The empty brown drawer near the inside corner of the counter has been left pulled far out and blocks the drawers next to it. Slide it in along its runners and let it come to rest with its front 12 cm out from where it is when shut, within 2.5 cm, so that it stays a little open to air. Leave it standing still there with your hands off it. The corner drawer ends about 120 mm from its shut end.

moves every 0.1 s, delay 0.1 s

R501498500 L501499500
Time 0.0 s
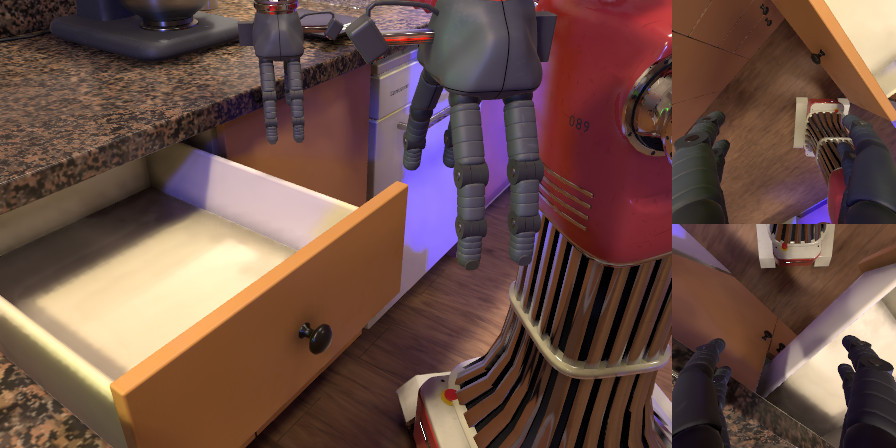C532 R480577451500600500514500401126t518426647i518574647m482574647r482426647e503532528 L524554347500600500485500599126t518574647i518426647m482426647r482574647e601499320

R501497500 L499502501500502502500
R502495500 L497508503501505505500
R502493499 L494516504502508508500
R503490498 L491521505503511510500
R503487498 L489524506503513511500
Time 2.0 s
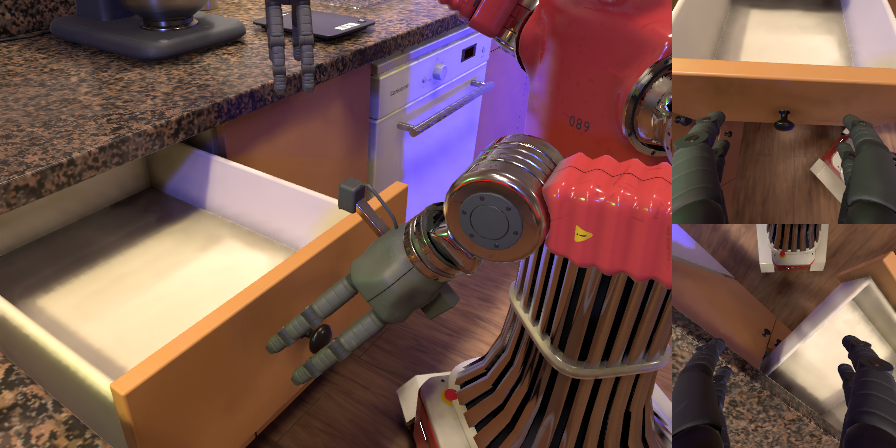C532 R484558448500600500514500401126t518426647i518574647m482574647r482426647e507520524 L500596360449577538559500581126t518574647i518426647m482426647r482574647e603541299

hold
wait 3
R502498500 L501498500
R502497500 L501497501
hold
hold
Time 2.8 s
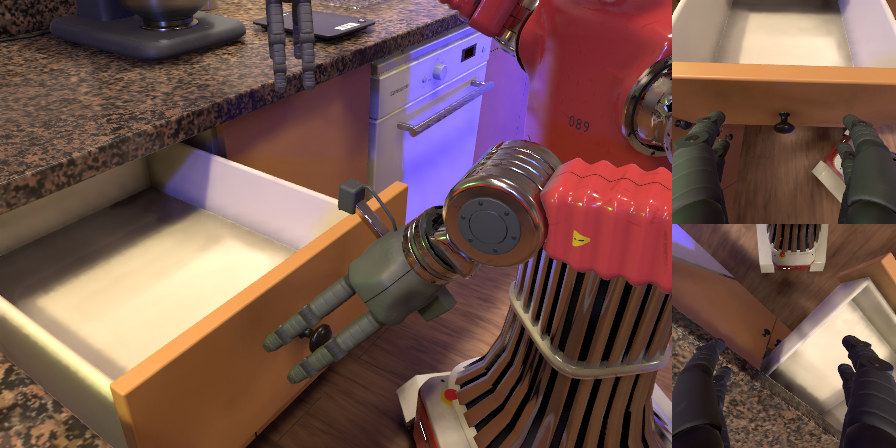C532 R484558448500600500514500401126t518426647i518574647m482574647r482426647e507519524 L500595360448577538559500581126t518574647i518426647m482426647r482574647e602541299

L501498500
hold
L500498500
L496499503
L491499507
L484499513
L477498518
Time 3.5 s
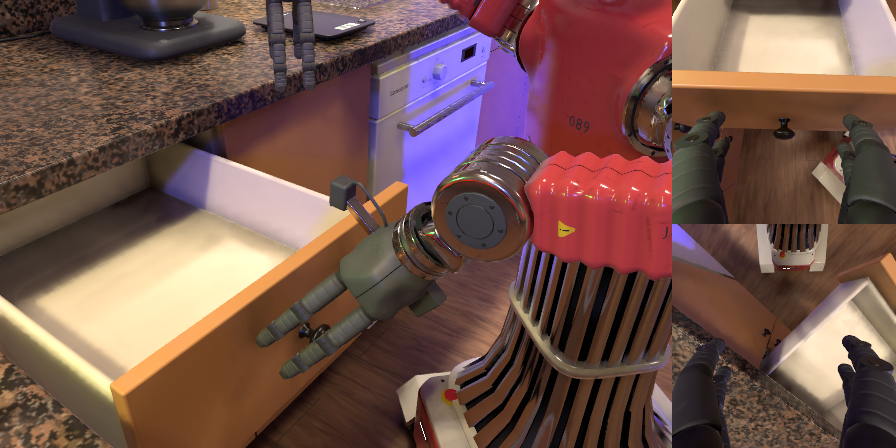C532 R484558448500600500514500401126t518426647i518574647m482574647r482426647e507519524 L496595362448577538559500581126t518575646i518426647m482426647r482574647e597533301

L471498523
R500499501 L465497526
L465497527
L466497526t502498501
L466497526i500502501
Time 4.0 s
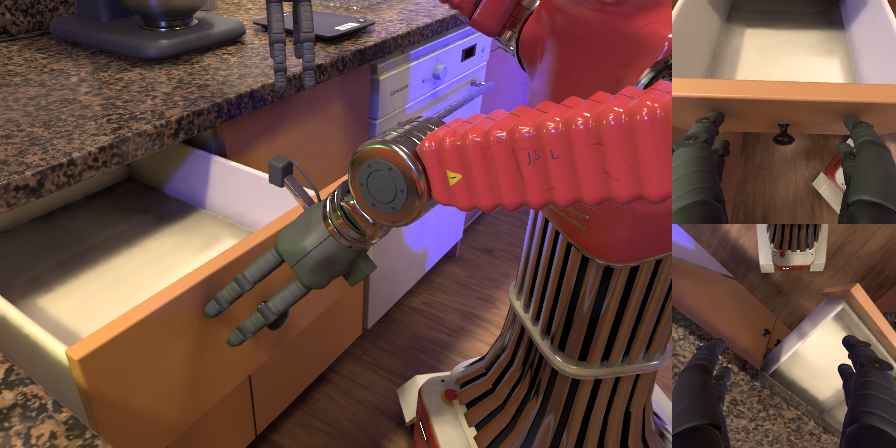C532 R484558448500600500514500401126t518426647i518574647m482574647r482426647e507519524 L482596373449577538559500581126t517575646i518425646m482426647r482574647e579520310

L465497527
L465497527501500501500t503498501
L465497527
L466497526i500503501e466506519
L468497524i500504501e469515514
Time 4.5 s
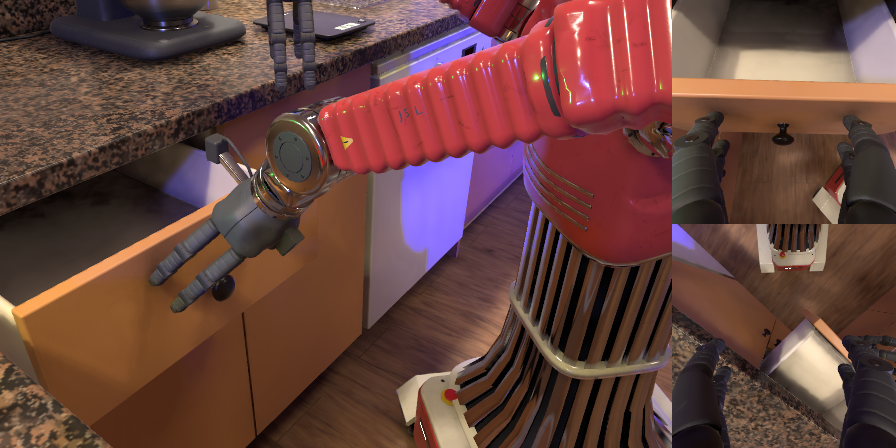C532 R484558448500600500514500401126t518426647i518574647m482574647r482426647e507519524 L463596387449577538560500580126t518574647i518424646m482426647r482574647e556517323

L471497522e473516512
L475497519i500504502e477515511
L483497513i500504502e485511507
L489497508t502498500i500505502e489509505
L494497504
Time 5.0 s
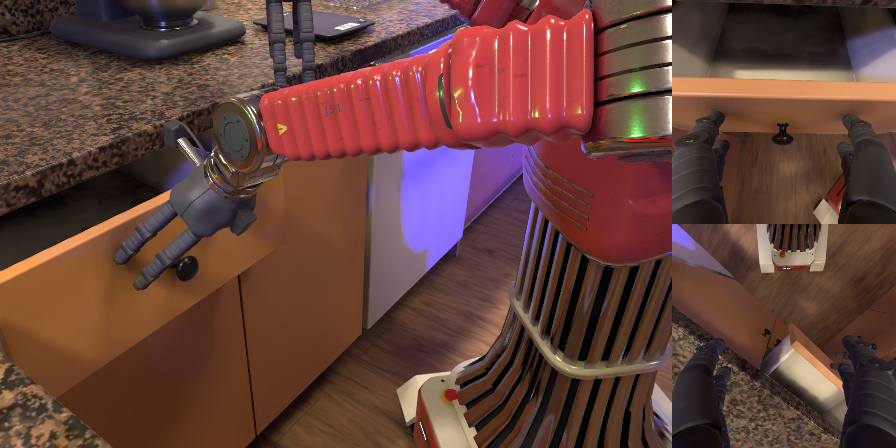C532 R484558448500600500514500401126t518426647i518574647m482574647r482426647e507519524 L453596395449577538560500580126t518574647i518425646m482426647r482574647e546524327

hold
hold
hold
L507496495
L516494488
L528491478t500500501i500500501
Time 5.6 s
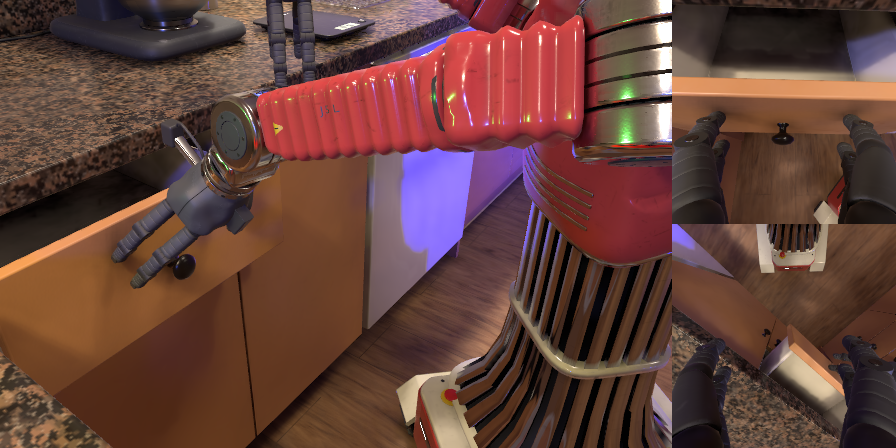C532 R484558448500600500514500401126t518426647i518574647m482574647r482426647e507519524 L453596395448576539560500580126t520573647i518428647m482426647r482574647e547524327

L535486473t499501500i500498499
L537482472i500497499
L535479474t499501499
L527482481
L519486487
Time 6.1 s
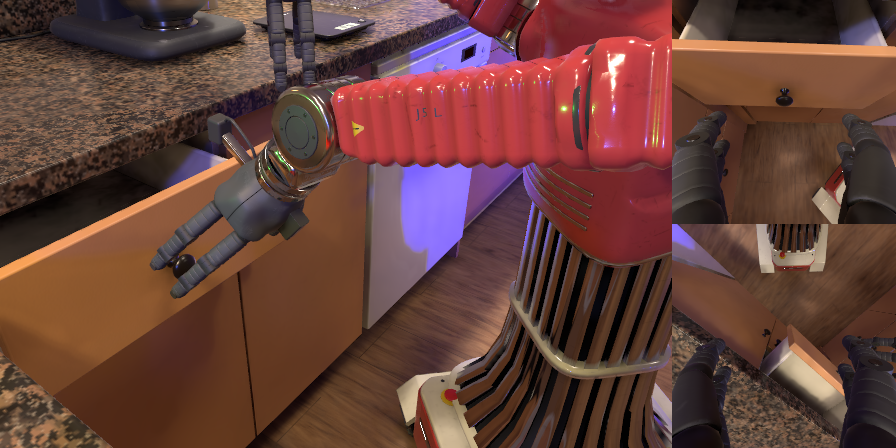C532 R484558448500600500514500401126t518426647i518574647m482574647r482426647e507519524 L471588381448576538559500581126t519574647i518427647m482426647r482574647e568523312

L510492494
hold
L501498500
hold
hold
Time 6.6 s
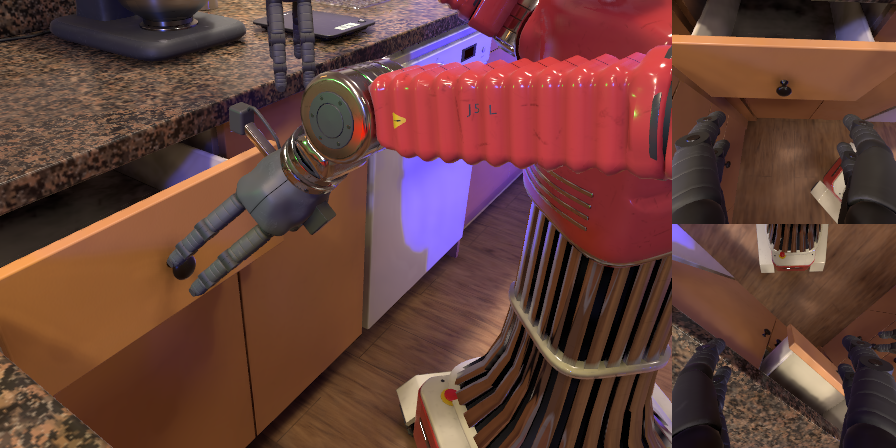C532 R484558448500600500514500401126t518426647i518574647m482574647r482426647e507519524 L474585379448576538559500580126t519574646i518426647m482426647r482574647e571524311

hold
hold
hold
hold
hold
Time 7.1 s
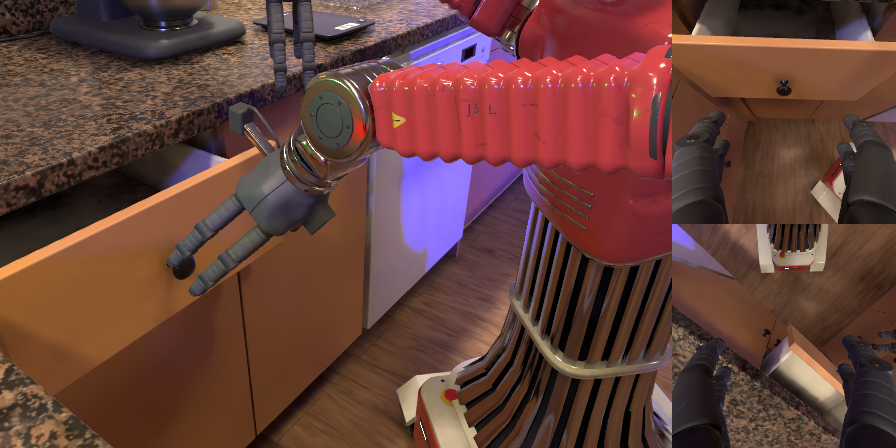C532 R484558448500600500514500401126t518426647i518574647m482574647r482426647e507519524 L474585379448577538559500580126t519574646i518426647m482426647r482574647e571524311

hold
hold
hold
hold
hold
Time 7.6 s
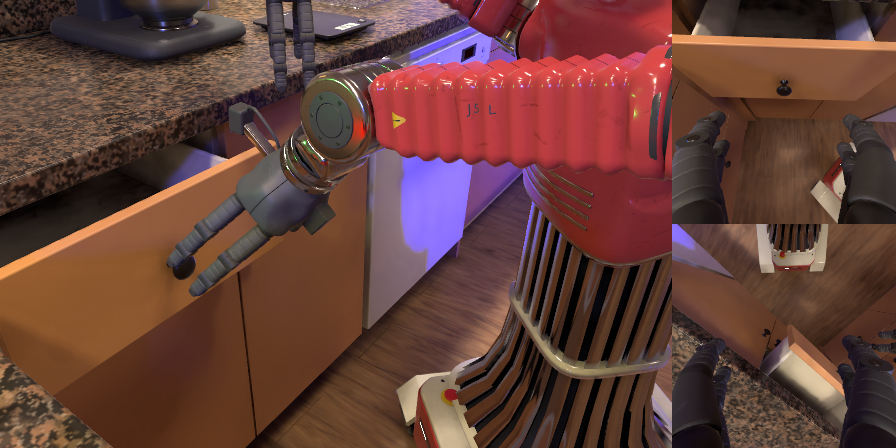C532 R484558448500600500514500401126t518426647i518574647m482574647r482426647e507519524 L474585379448577538559500580126t519574646i518426647m482426647r482574647e571524311

done
